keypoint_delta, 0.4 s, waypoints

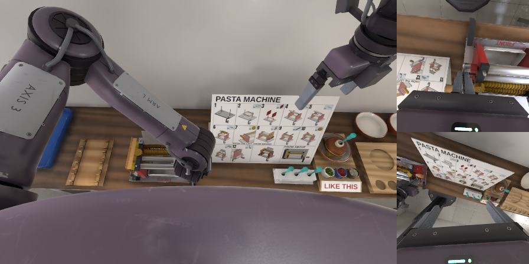R 274 335 258, 0 100 0, 94 0 34, 110. L -15 646 210, 3 93 36, -100 2 3, 3. Base. Head 0 63. Camera 772, 0 89 45, 100 0 0

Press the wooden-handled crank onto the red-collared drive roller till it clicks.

R498500500500500500500499500 L489501500501499500492500500
